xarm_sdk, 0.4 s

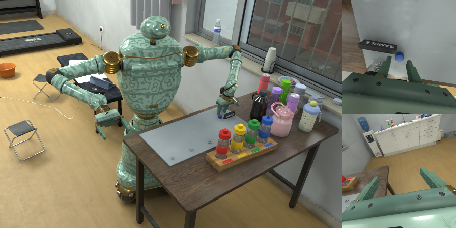R 558 -311 976, 92 25 -30, 26 -97 -1, 110. L 278 418 803, -20 -4 -98, 21 -98 0, 40. Base. Camera 1729 -513 1840, -78 31 -54, 34 94 6
right.set_servo_cartesian([557.8, -310.6, 976.0, -178.2, -72.8, 13.3])
right.set_gripper_position(850)
left.set_servo_cartesian([277.8, 417.7, 802.7, -179.9, 11.8, 12.4])
left.set_gripper_position(313)
base.move(0.0, 0.0, 0.0)

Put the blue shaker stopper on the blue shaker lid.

right.set_servo_cartesian([557.8, -310.7, 976.0, -178.2, -72.8, 13.3])
left.set_servo_cartesian([275.6, 416.4, 792.7, -179.9, 11.7, 12.4])
